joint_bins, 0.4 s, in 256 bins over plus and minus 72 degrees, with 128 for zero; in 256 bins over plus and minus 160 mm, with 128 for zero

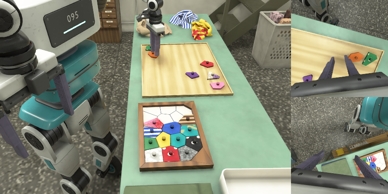R joints 114 75 -84 130 -65 108 -120, 300 -300 310, 0 0 -100, 0 100 0, 128. L joints 64 121 -95 125 86 -60 55, 181 517 79, 0 0 -100, -78 63 0, 42. Torso joints 401. Base. Camera 662 -503 687, -36 68 -64, 89 46 -2

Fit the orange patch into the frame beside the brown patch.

128 128 128 128 128 128 128 255 130 134 117 108 139 136 97 83 128 128 128 128
